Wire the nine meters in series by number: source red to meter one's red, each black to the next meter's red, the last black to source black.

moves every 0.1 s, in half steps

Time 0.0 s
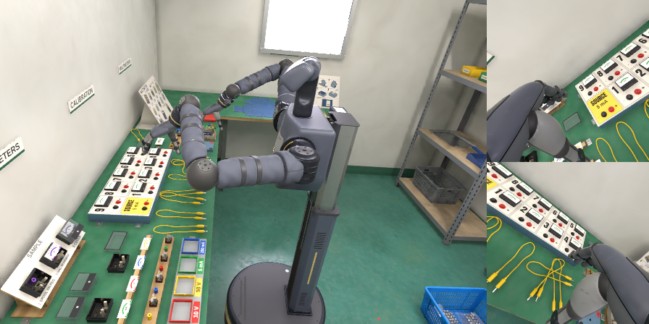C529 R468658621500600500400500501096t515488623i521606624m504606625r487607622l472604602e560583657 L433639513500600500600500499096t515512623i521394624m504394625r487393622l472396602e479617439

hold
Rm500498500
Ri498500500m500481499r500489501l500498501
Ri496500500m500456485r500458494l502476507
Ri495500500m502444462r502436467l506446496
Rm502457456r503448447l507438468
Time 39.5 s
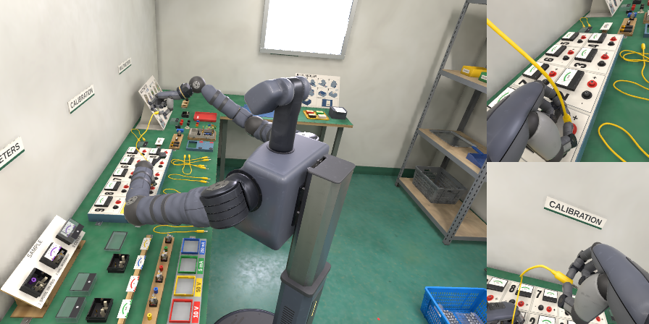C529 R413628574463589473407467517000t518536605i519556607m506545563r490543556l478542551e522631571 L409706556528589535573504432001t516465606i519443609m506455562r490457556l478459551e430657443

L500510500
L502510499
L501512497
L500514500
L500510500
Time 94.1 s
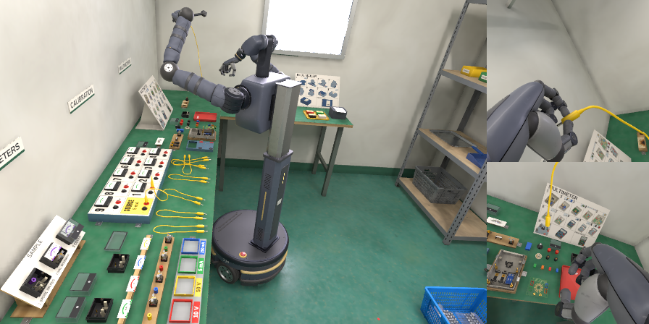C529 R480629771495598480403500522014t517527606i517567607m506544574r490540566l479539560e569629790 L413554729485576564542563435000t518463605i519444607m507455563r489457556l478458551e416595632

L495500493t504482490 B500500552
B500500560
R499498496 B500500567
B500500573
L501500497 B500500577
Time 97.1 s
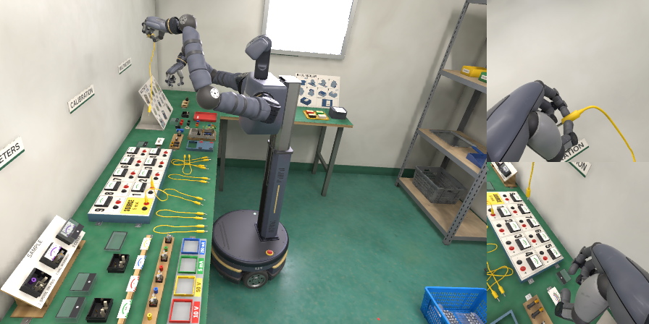C529 R412629687512598483418500443014t517527606i517567607m506544574r490540566l479539560e458629766 L398554609443575532577563488000t518464605i519444607m507455563r489457556l478458551e472595547

B500500518
B500500518
B500500518
B500500518
B500500518
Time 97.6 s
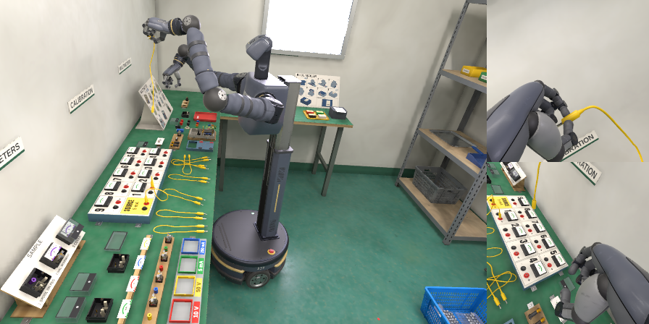C529 R410629678513598484422500437014t517527606i517567607m506544574r490540566l479539560e450629760 L401554600441575528577563493000t518464605i519444607m507455563r489457556l478458551e479595542

B500500517
B500500516
B500500516
B500500515
B500500514
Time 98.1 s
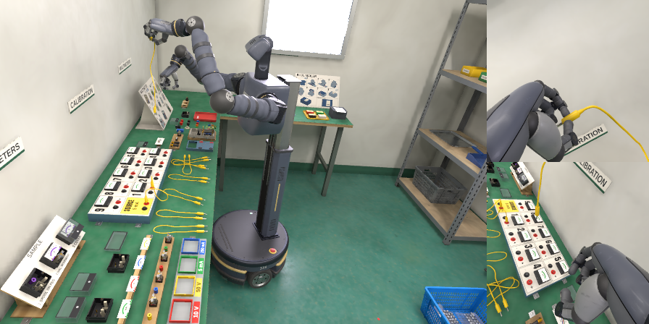C529 R408629670514598485426500433014t517527606i517567607m506544574r490540566l479539560e444629754 L405554592439575525577563498000t518464605i519444607m507455563r489457556l478458551e486595539

B500500512
B500500511
B500500510
B500500509
B500500507
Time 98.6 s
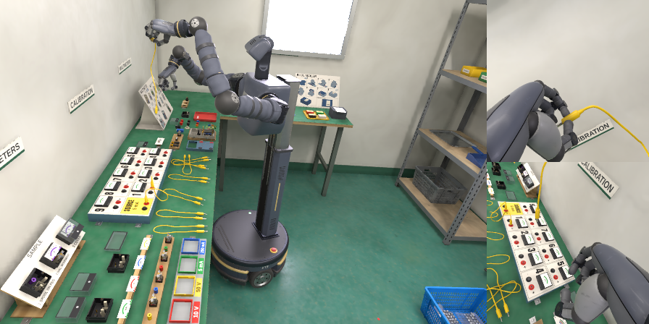C529 R408629665515598485429500430014t517527606i517567607m506544574r490540566l479539560e440629750 L407554586438575522577563501000t518464605i519444607m507455563r489457556l478458551e490595537

Lt505482490i504519485 B500500505
B500500503
hold
hold
B500500501
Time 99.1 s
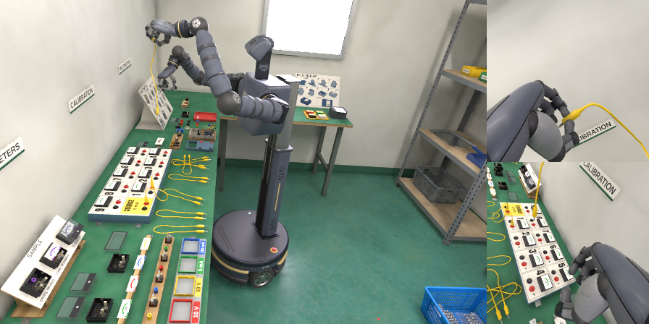C529 R407629664515598486429500429014t517527606i517567607m506544574r490540566l479539560e439629749 L408554585438575521577563502000t520464605i519444607m507455563r489457556l478458551e492595536

hold
B500500502
B500500503
B500500504
B500500504
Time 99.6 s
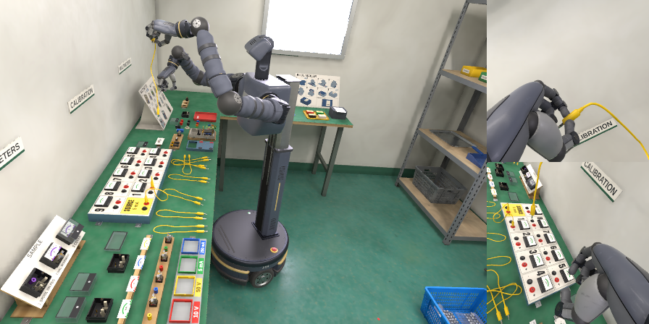C529 R407629663515598486430500429014t517527606i517567607m506544574r490540566l479539560e438629748 L409554584438575521577563502000t520464605i519444607m507455563r489457556l478458551e493595536

B500500504
B500500505
B500500506
B500500507
B500500507
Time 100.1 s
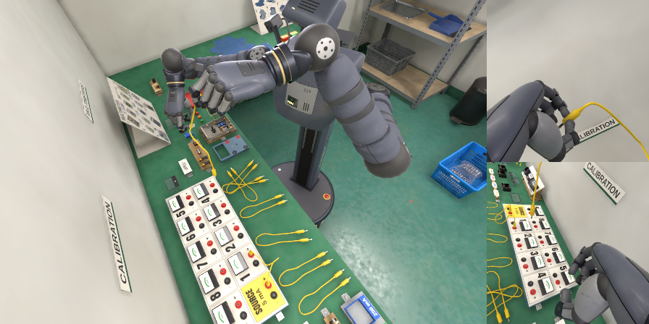C554 R435652400520598494471500404014t517527606i517567607m506544574r490540566l479539560e422652490 L472577331435575490568563538000t520464605i519444607m507455563r489457556l478458551e569618327

B500500507
B500500507
B500500508
B500500508
B500500508
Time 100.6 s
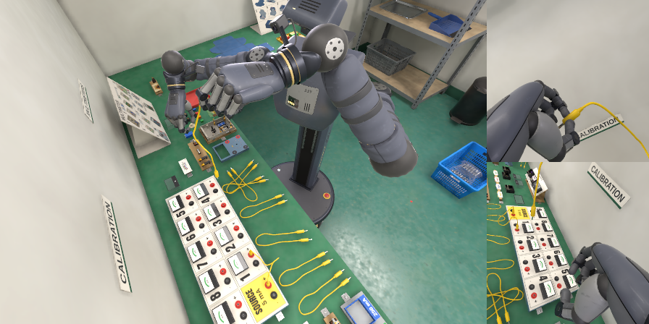C554 R436652396520598495474500404014t517527606i517567607m506544574r490540566l479539560e421652486 L476577328435575488566563540000t521464605i519444607m507455563r489457556l478458551e573618327

B500500509
B500500509
B500500509
B500500509
B500500509
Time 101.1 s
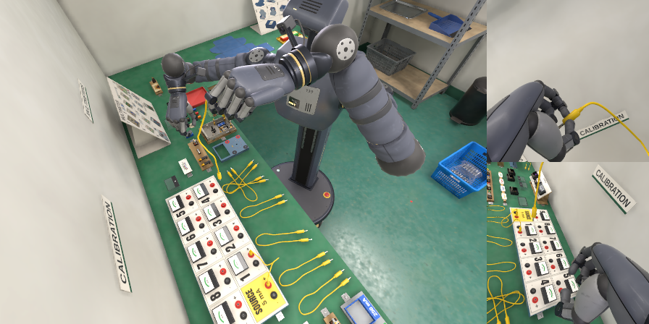C554 R438652392520598496477500403014t517527606i517567607m506544574r490540566l479539560e420652482 L480577326436575486565563542000t521464605i519444607m507455563r489457556l478458551e577618328

Lt501482490 B500500509
B500500509
B500500509
B500500509
B500500509
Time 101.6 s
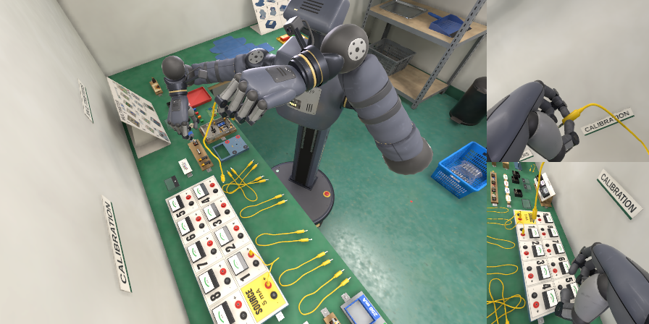C554 R441652388520598496480500402014t517527606i517567607m506544574r490540566l479539560e419652477 L484577323436575483564563544000t520464605i519444607m507455563r489457556l478458551e581618329

B500500509
B500500508
B500500507
B500500507
B500500507
